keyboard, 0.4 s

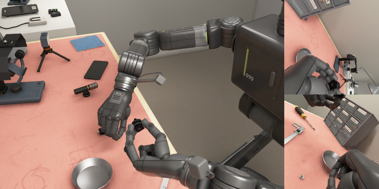R -68 559 559, -5 96 -26, -40 -26 -88, 0, tips 17 40 107, 19 52 108, 7 43 74, -10 40 66, -21 39 60. L -7 403 434, -34 -22 92, 84 -51 19, 14, tips 14 -30 124, 24 -59 126, 6 -60 125, -10 -43 56, -22 -42 51. Camera 616, 0 58 81, 100 0 0

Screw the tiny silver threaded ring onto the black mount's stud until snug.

R> d27 f15 s16 i7 e1 l1 z10 thumb 0 -12 3 index -2 15 1 middle -1 0 1 ring 0 0 1 little 0 0 1 L> x14 thumb 1 0 0 index -1 2 -1
